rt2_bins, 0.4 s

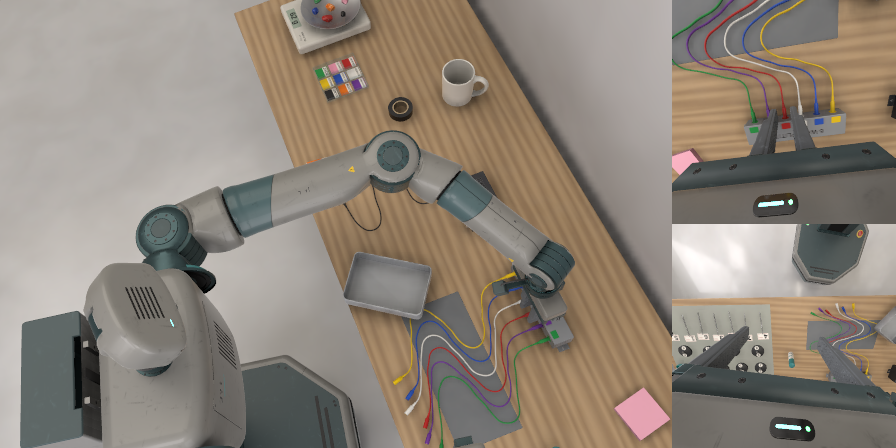R 498 -295 295, 0 0 -100, 0 100 0, 128. L 733 59 46, 0 0 -100, -17 99 0, 24. Camera 410 -358 1512, -3 44 -90, 98 -18 -12

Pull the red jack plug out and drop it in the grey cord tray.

0 128 128 128 128 128 128 0 128 128 114 128 128 128 208
